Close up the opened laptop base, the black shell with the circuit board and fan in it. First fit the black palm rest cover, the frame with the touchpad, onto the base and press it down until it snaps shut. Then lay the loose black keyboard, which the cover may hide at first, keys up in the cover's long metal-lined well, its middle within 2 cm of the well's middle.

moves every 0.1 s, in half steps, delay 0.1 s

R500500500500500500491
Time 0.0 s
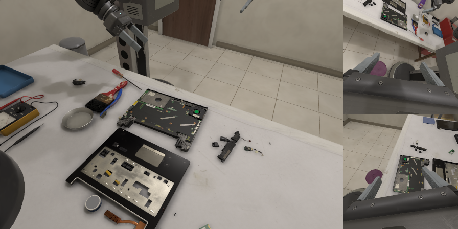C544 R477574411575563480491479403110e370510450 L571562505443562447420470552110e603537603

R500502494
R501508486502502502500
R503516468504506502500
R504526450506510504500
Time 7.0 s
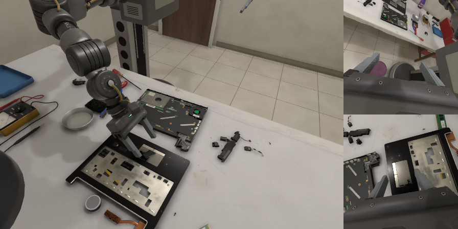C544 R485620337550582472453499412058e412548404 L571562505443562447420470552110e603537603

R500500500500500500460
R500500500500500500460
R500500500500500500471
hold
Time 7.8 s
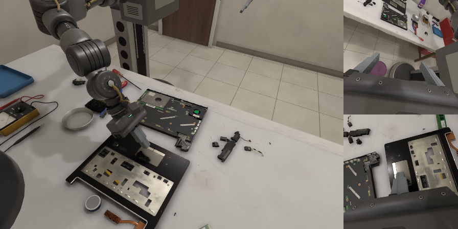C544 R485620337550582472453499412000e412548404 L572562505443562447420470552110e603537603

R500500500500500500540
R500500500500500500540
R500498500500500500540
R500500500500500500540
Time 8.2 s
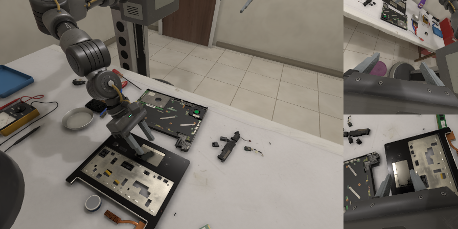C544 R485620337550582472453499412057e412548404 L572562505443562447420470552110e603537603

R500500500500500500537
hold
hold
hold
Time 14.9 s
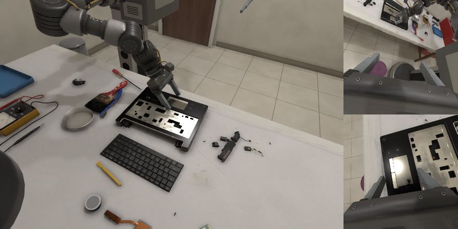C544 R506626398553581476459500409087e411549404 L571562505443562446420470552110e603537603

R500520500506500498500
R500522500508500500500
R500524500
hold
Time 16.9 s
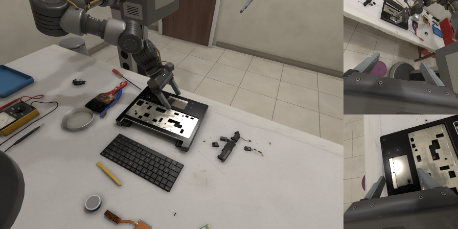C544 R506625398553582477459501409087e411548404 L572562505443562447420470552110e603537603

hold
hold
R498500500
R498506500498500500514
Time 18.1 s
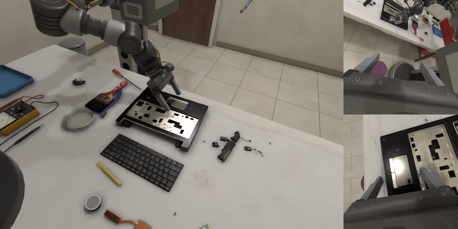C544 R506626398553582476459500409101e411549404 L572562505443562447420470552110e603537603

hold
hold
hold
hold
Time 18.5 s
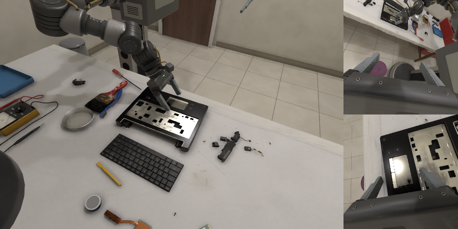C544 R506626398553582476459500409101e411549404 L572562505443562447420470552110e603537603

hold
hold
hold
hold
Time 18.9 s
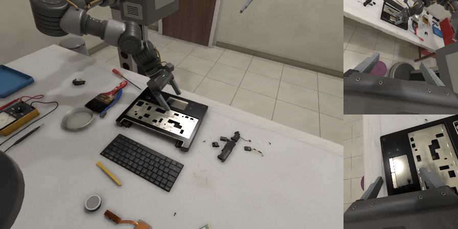C544 R506626398553582476459500409101e411549404 L572562505443562447420470552110e603537603

R500490500
R500476498500500500509
R496456490
R489446478
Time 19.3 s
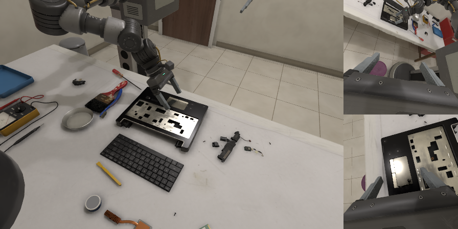C544 R506623397553582476459500409109e411548404 L572562505443562447420470552110e603537603

R476458447500502500500
R462478413e469464515
R452494394500504500500
R451498390
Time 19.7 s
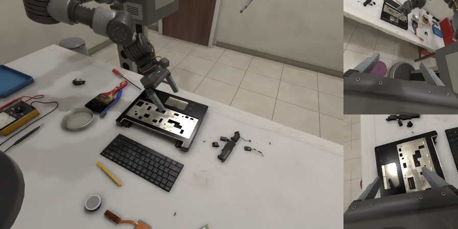C544 R500616383552582476457501410110e405540407 L572562505443562447420470552110e603537603

R451500392498504500500
R452500394
R452500394
R451500392500504500500
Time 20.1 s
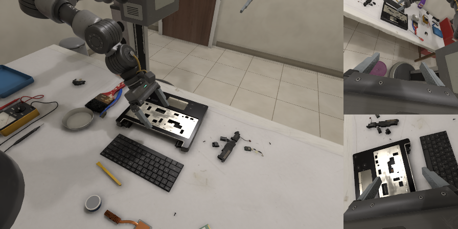C544 R491616364552582475456500410110e403538408 L572562505443562446420470552110e603537603

R451500392
R454504398498504500500
R462512410
R473522423498504500500
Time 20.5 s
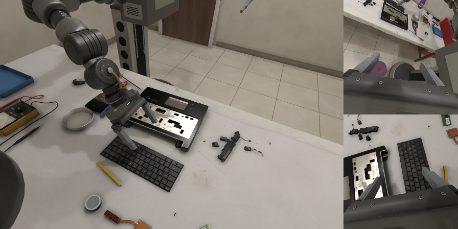C544 R481617341552581473454500411110e407542406 L571562505443562446420470552110e603537603

R488534446
R499538468
R503530486
R504518494
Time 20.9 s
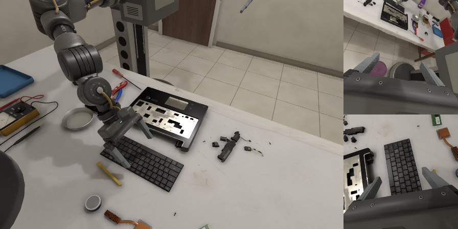C544 R480623333552581473453500412110e411549404 L572562505443562447420470551110e603537603

R502510498
R502506500
hold
hold
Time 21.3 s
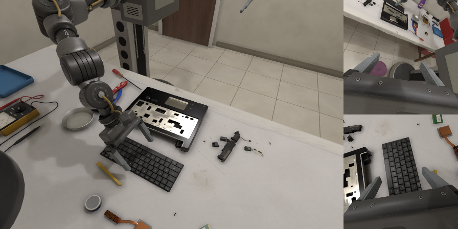C544 R480625333551581472453500412110e413551403 L572562505443562447420470552110e603537603

hold
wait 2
R504506498
R506516498
R508522496
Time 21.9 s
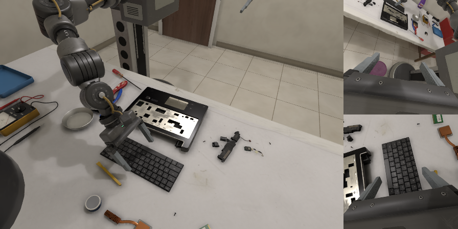C544 R481626333551581472453500412110e413552403 L571562505443562447420470552110e603537603

R506522498
R504518498
R502512500
R502508500
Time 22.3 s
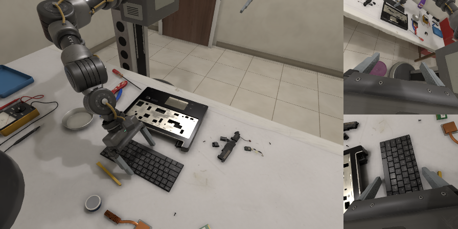C544 R482630332551581472453500412110e415554403 L572562505443562447420470552110e603537603

hold
hold
hold
R500500500500500500460
R500500500500500500460
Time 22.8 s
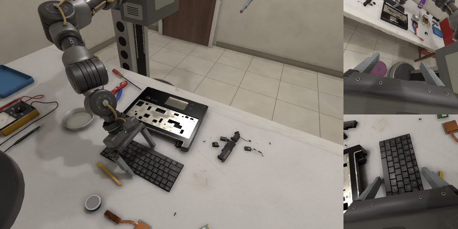C544 R482631332551581472453500412110e415555403 L572562505443562447420470552110e603537603

R500500500500500500460
R500500500500500500490
R500500500500500500490
R500500500500500500490
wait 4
R500492500
R500484500
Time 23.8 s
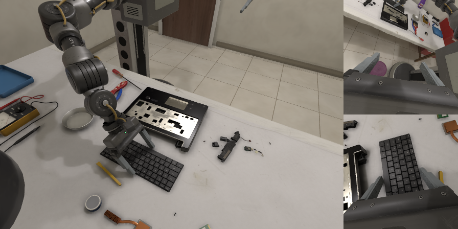C544 R482631332551581472453500412099e415555403 L572562505443562447420470552110e603537603

R500470500
R500462502
R500460502
R500464500
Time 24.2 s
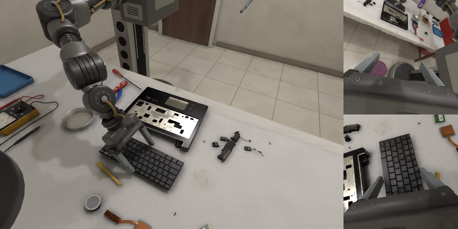C544 R482626332551581472453500412099e415553403 L572562505443562447420470552110e603537603

R500474500
R500484500
R500492500
hold
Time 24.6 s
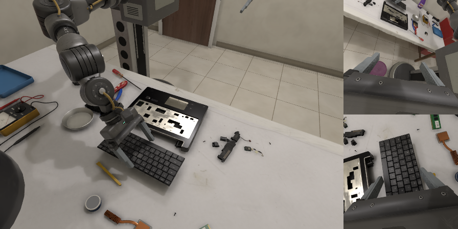C544 R482621332551581472453500412099e414551403 L572562505443562447420470552110e603537603

hold
hold
R502496510
R507494524500498500500
R516490547
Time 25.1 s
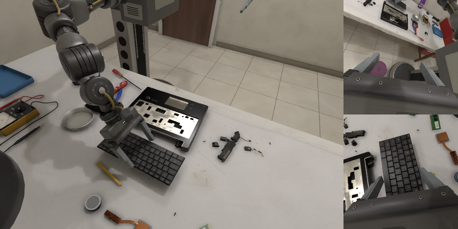C544 R482621332551581472453500412099e413551403 L572562505443562447420470552110e603537603

R523488571500496500500
R530490593
R534494607500496500500
R537496611502494500500
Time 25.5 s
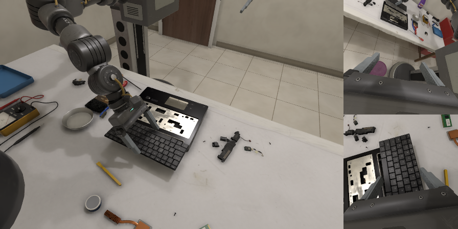C544 R486619345551581473454499411099e408544405 L571562505443562447420470552110e603537603

R537498609502494500500
R532500595
R527504583500496500500
R521510563
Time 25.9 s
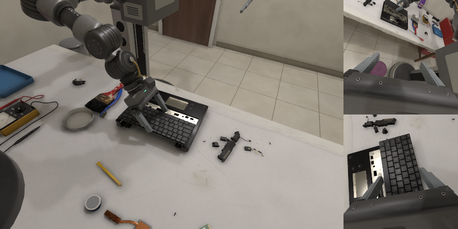C544 R493619366552582474457499410099e404538407 L572562505443562447420470552110e603537603

R516518547
R509518526
R504514510
R500508502
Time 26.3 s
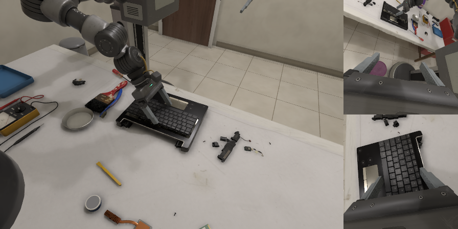C544 R497622376552582475458499409099e405540407 L572562505443562447420470552110e603537603

hold
R498502500
hold
hold
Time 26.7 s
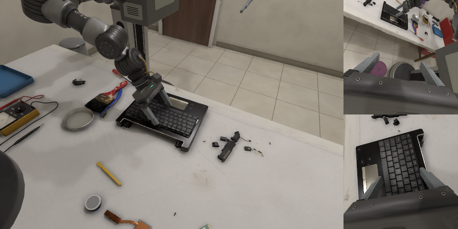C544 R496623376552582475458499409099e405540407 L572562505443562447420470552110e603537603

hold
R500502500
R500504500500498498500
R500506500
R500504500
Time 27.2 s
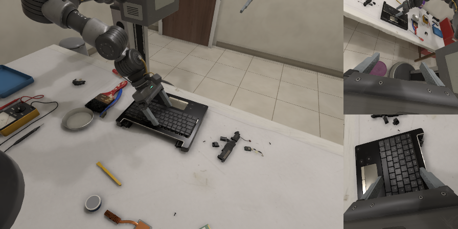C544 R496624376553581476459500409099e405540407 L572562505443562447420470552110e603537603

hold
hold
hold
R500500500500500500511
hold
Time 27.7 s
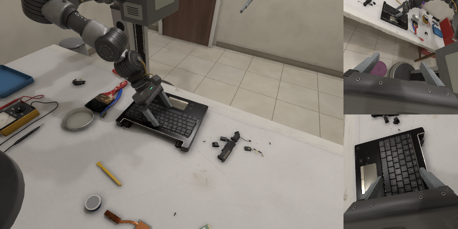C544 R496624376553581476459500409099e405540407 L572562505443562447420470552110e603537603

hold
hold
R500494500
R500486502
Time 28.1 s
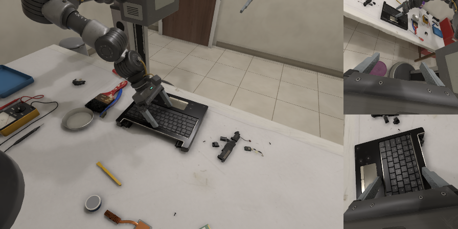C544 R496625375553581476459500409110e405540407 L572562505443562447420470552110e603537603

R496468502
R490452504e480484511
R480436509e475470517
R469428515
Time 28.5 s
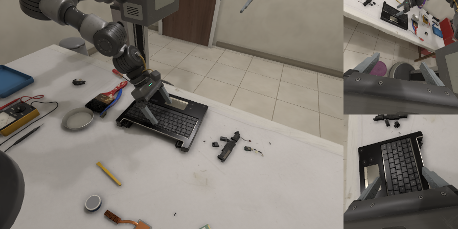C544 R496619376553581476459500409110e403538408 L572562505443562447420470552110e603537603

R457432520
R457436522
R461446520
R467458515
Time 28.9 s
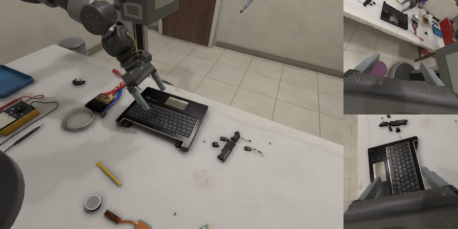C544 R488606379553581476459500409110e396527414 L571562505443562447420470552110e603537603

R476468509
R484478507
R492488504
hold
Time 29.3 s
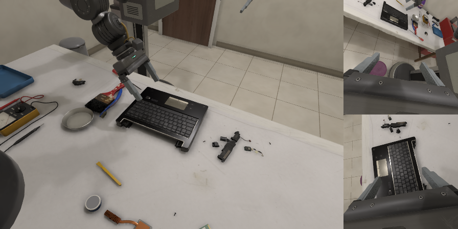C544 R483599381553581476459500409110e391521419 L571562505443562447420470552110e603537603

hold
R500500500
hold
hold
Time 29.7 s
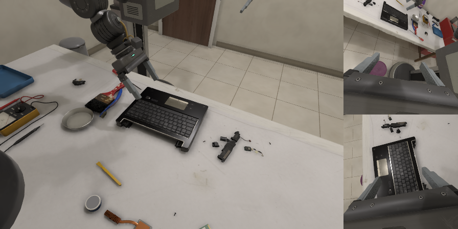C544 R483598382553581476459500409110e391521419 L572562505443562447420470552110e603537603

hold
hold
hold
hold
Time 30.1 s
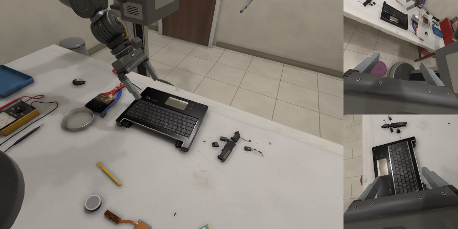C544 R483598382553581476459500409110e391521419 L572562505443562447420470552110e603537603

done
